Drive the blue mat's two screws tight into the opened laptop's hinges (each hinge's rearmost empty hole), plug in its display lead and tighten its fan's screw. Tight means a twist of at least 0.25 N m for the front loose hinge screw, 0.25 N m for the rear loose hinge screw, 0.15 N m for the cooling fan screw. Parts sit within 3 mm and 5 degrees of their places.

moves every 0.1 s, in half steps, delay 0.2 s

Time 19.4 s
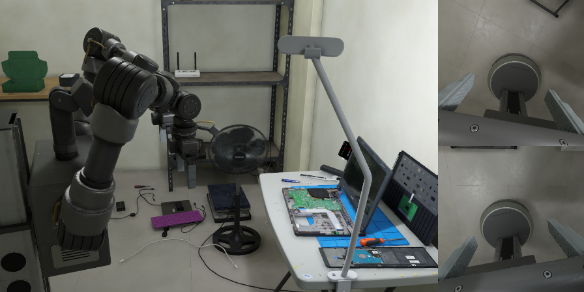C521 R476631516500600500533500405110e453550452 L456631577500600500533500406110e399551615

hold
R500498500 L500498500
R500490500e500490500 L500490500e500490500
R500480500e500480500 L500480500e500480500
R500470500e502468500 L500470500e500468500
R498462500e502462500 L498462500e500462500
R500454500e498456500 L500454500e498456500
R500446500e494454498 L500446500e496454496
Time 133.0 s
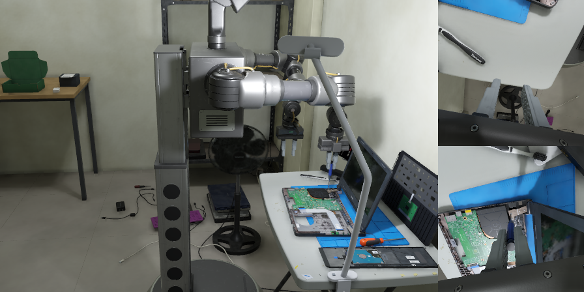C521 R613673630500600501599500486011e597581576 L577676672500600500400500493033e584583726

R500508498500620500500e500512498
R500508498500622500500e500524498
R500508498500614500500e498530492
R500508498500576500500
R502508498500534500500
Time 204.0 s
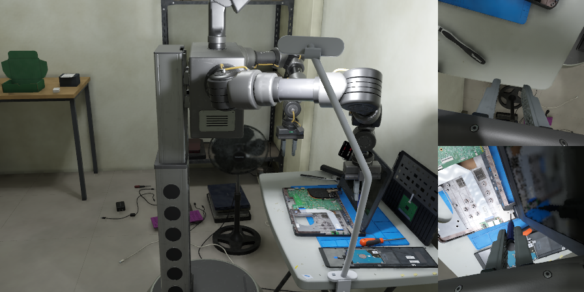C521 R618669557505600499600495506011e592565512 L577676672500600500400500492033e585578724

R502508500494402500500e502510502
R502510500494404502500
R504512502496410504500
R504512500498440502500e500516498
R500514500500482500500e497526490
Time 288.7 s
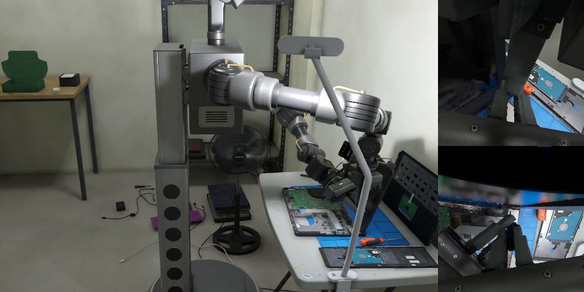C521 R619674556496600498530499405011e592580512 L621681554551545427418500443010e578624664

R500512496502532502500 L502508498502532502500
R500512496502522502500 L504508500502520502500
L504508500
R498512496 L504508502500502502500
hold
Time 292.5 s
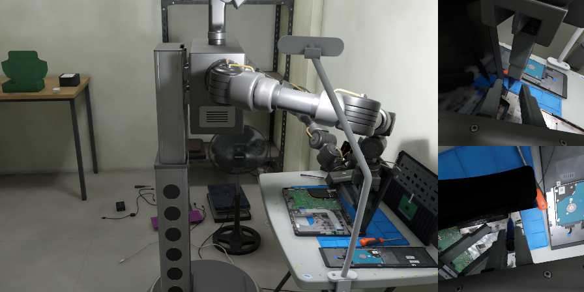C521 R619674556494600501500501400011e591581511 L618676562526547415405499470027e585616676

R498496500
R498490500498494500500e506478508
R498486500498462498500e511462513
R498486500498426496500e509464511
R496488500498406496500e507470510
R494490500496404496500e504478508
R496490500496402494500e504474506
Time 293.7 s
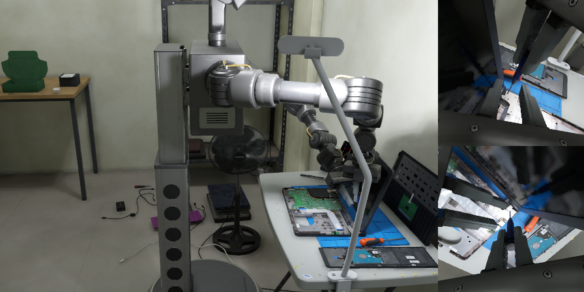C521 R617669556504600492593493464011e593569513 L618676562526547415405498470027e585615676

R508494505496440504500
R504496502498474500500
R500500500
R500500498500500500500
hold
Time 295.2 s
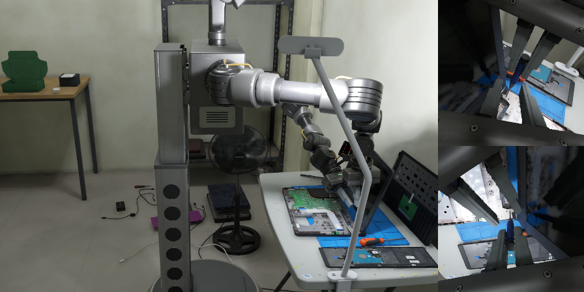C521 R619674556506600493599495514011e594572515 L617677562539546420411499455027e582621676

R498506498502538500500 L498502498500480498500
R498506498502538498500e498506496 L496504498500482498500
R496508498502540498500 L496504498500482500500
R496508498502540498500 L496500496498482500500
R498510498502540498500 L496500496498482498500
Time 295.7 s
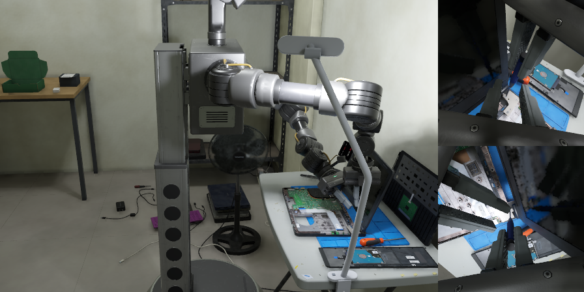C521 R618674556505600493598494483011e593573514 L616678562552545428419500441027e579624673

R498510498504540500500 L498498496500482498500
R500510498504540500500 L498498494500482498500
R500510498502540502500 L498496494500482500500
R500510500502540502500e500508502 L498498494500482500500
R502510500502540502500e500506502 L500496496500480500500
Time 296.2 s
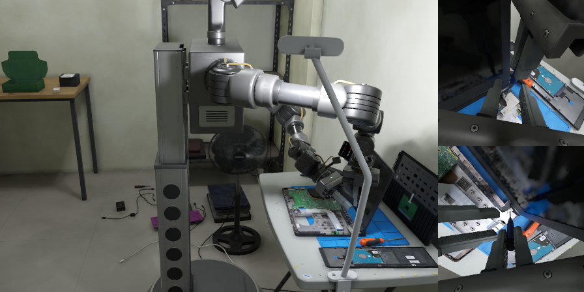C521 R618674556504600494587494451011e593576513 L615677561563544437429500429027e575629668

R502510498502540504500 L498498498500482500500
R502510498502540504500 L498498498500484500500
R502510498502538504500 L502500500500488498500
R502510498500526504500
L502502500500498500500
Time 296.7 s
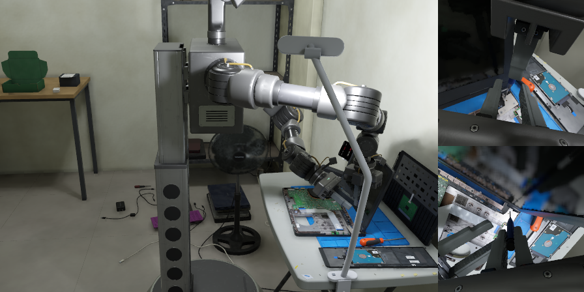C521 R618674556499600495566497425011e593577513 L614676560572544447441500419027e572630662

hold
hold
L511508491
L521514483
L527518480
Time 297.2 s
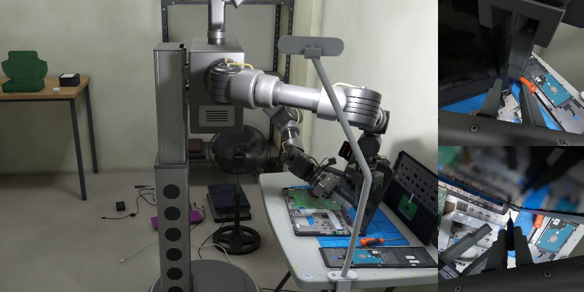C521 R619674556498600495560498420011e593577513 L615676560573544448442500418027e572631662

L527516480
L523514485
L517510487
L512506493
hold
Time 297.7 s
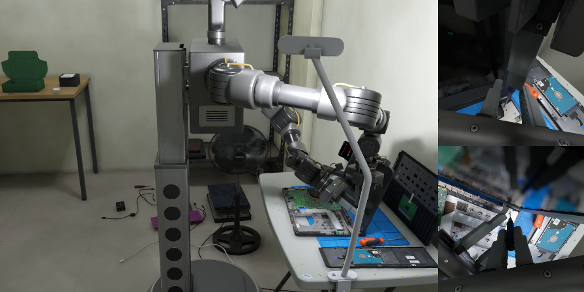C521 R619674556498600496560498420011e593577513 L620680556573544448442500418027e570631656

L504502498
L502502498500500500473
hold
hold
hold
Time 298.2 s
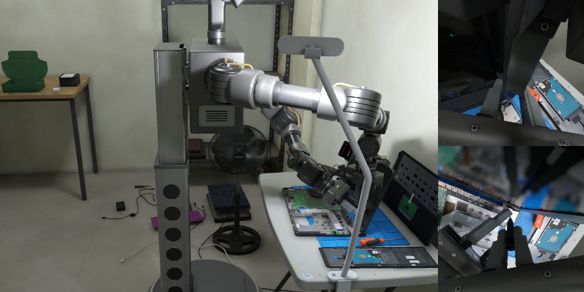C521 R619674556498600496560498420011e593577513 L622681555573544448442500418016e569631655

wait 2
L502502502
R498512498500502500500 L502504502500502500500
R500512498500514500500 L502506502500512502500e517494517
R500512498500526502500 L502506500500524502500
R502512498502532502500 L502508500502532504500
R500512498502534502500 L502508500502534502500
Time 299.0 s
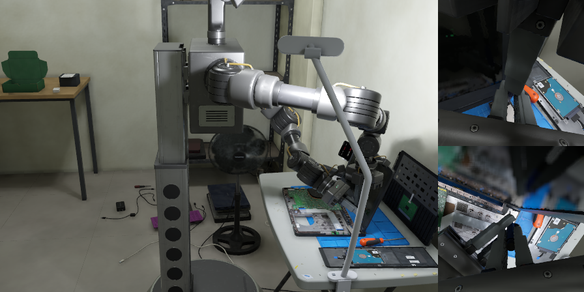C521 R619674556498600495556498417011e593578513 L621681555571544444438500422010e572630658

R500512498502534500500 L500508498502534502500
R498512496502534502500e500506498 L500508498502532502500
R500512496502534502500e500506498 L500508498502534502500
R500512498500534502500 L502508498500534502500
R500512498500534502500 L500508498500534502500
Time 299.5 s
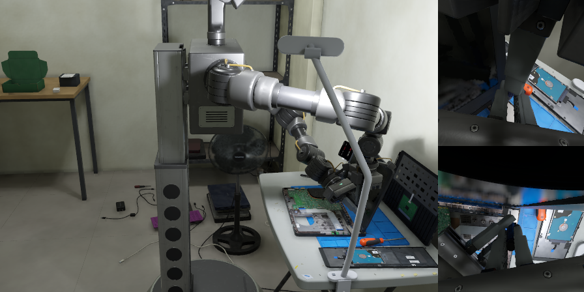C521 R619674556496600498530499405011e592579512 L621681554552545427418500442010e577625664

R500512498502532502500 L500508498502530502500
R500512496502522502500 L502508498502520502500
L502508500502510502500
hold
hold
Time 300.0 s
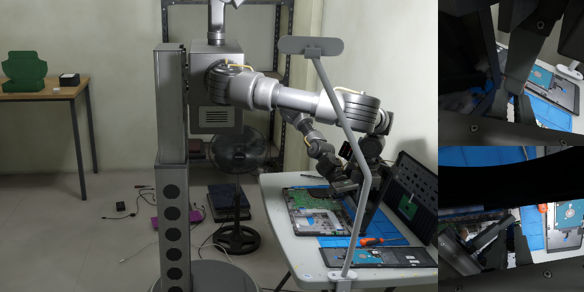C521 R619674556494600500508500400011e592580511 L621681554533546417407500463010e580621665

R498512498498510502500 L502508500500508502500
R498512498500516502500 L502508498500514502500
R500512498500514502500 L502508498500512502500
hold
hold
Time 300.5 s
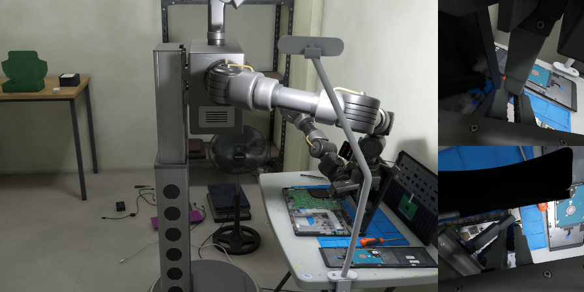C521 R619674556494600500501500400011e592581511 L620681554528546415405499469010e581620665

R498512496
hold
R498510496 L502506500
R498508498 L502504500
R498504498
R498502498 L502502500
L502502500500500502517
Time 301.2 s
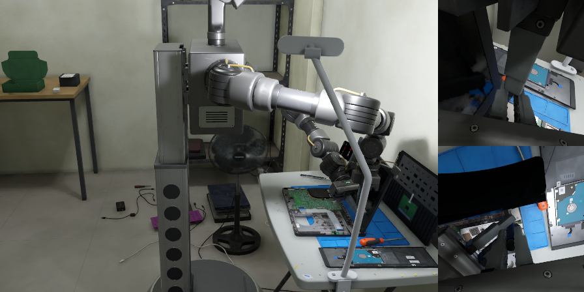C521 R619674556494600500500500400011e591581511 L620681554527546415405499470010e581620665

hold
hold
L500500500500500500500
hold
L500500500
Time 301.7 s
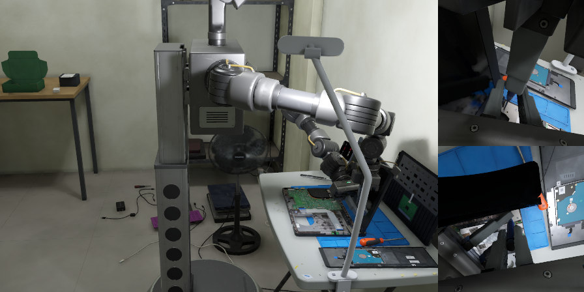C521 R619674556494600501500501400011e591581511 L621681554526546415405499470027e581620665

hold
hold
L496496506e506490506
L493490518e511488523
L492482533
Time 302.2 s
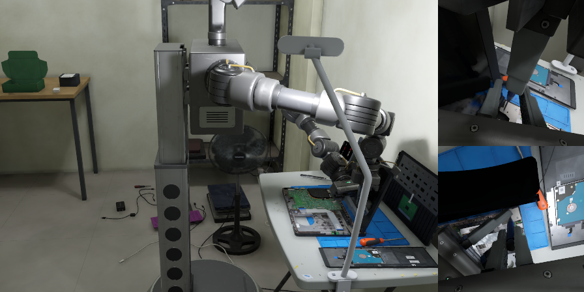C521 R619674556494600501500501400011e591580511 L621681554526546415405499470027e581619665

L487478545
L488478539
L493488520
L498496504
hold
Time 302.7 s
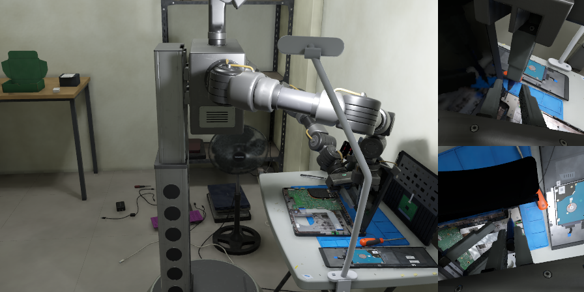C521 R619674556494600500500500400011e591581511 L618676562527546415405499470027e584617676

hold
R500496498
R498490498498494500500
R498486498498462498500
R498488502498426496500
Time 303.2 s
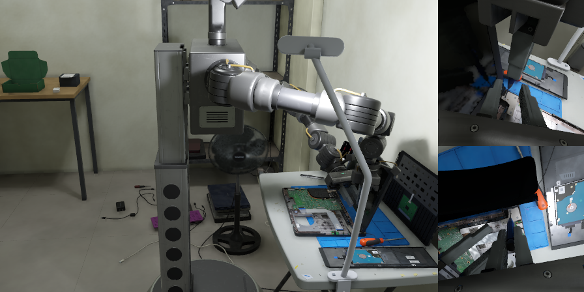C521 R619674556494600500500500400011e591580511 L618676562526546415405499470027e584617676

R498488502498406496500e504472508
R496490502498402496500e509470511
R494488500496402494500
R494490500494402494500
R498490498494402496500
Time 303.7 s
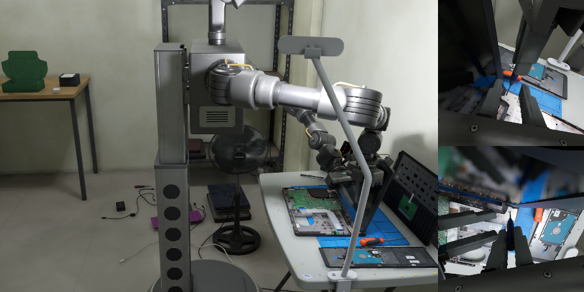C521 R618671556498600495563497422011e593574512 L618676562526546415405499470027e584617676

R502490502494402500500
R506490502494402502500e504474506
R508490504496408504500e503474510
R506494504496440502500
R502498502498474502500
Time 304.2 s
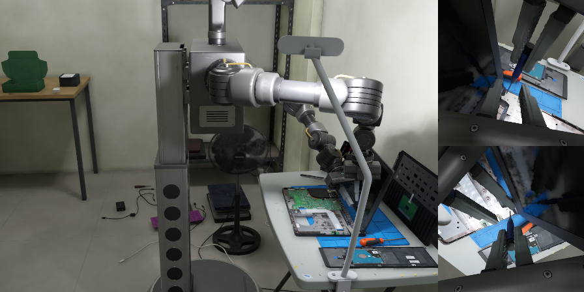C521 R618668556505600492600494496011e593568514 L618676562526546415405499470027e584617676

R502496502500496500500
hold
hold
R498496500 L495506516508498502500
R498490500 L492514535516498505500
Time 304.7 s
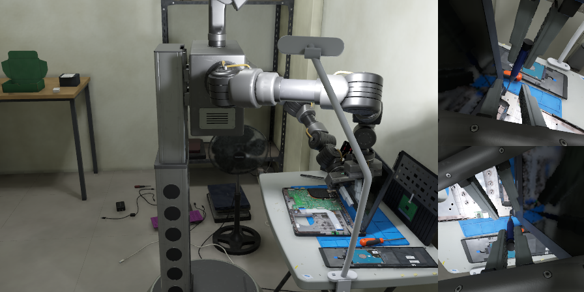C521 R619668557506600493599495515011e593567514 L618676562526546415405499470027e585617676

R496482500500502500500 L489518555527496508500
R490478501502506500500 L490520567533498512500
R484476501502512500500 L494514568539498512500e527440512
R478480501502516502500 L498510570541500512500e528434500
R476484503504516502500 L496508568541500514500e524436495
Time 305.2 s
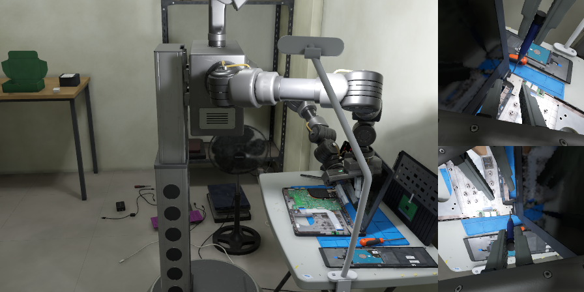C521 R618664557506600493599495513011e592565512 L616680573525563426405499468027e589609682

R474490508504516502500 L494512570539500514500e519442489
R475490510504518502500 L492512571539500514500e515450485
R475490510504518502500 L488510571541500514500e513454477
R478488507504516502500 L490508571541498514500e510456473
R478488505504516502500 L492508567539500514500e508460467
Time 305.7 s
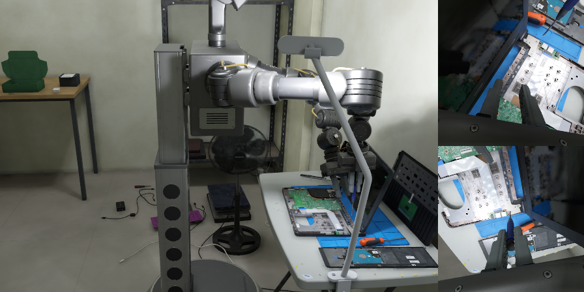C521 R612661558504600496600496497011e591564510 L615683591517586452406500467027e593596680

R478488505504518502500 L492508559535500512500e504470470
R479488509504518502500 L491512551529500510500e502480470
R479490513502518504500 L494522530518500507500
R479492513502516504500 L497532514
R483494511502514502500 L498532502
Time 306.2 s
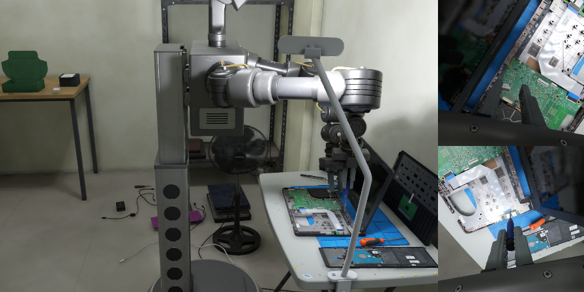C521 R606658560502600499598498482011e590563508 L612685606508597478406500467027e594589673

R488494507502510502500 L500522502
hold
L500504500
L500500500
hold
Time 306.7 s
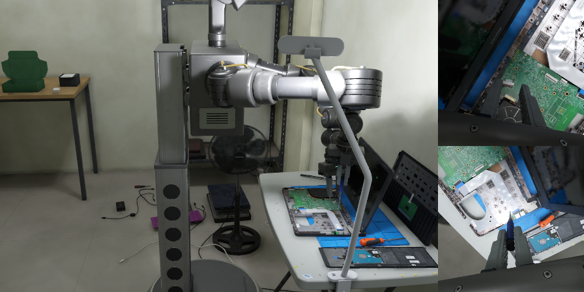C521 R603656562500600500596500473011e590563508 L612691607507598480406500467027e593593672

hold
hold
hold
L500498500
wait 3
L502512500500502500500
L504524498500504500500
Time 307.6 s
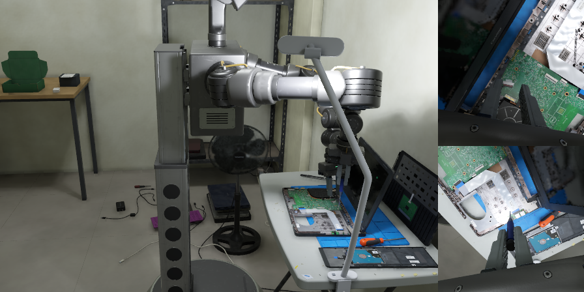C521 R603657562500600500596500474011e590563508 L612690606507598480406500467027e593593672

L502530498500506500500
L502526498
L500524500500504500500
L500520500
L500512500
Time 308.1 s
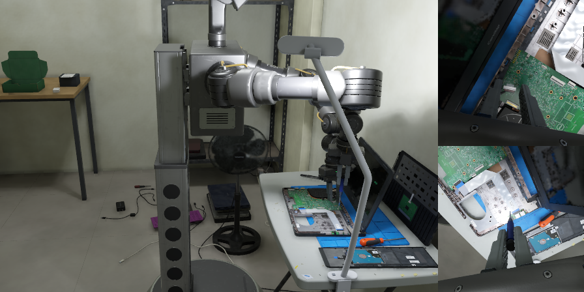C521 R603657562500600500596500474011e590563508 L613697606506598480405500470027e592597670

hold
L500504500500500500497
hold
hold
L500504500500498500497
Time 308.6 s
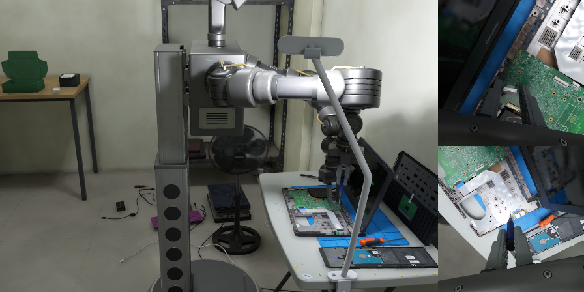C521 R603657562500600500596500474011e590563508 L613698606506598480404500471025e592598670

hold
L500504500500500500497
hold
L500504500500500500497
hold
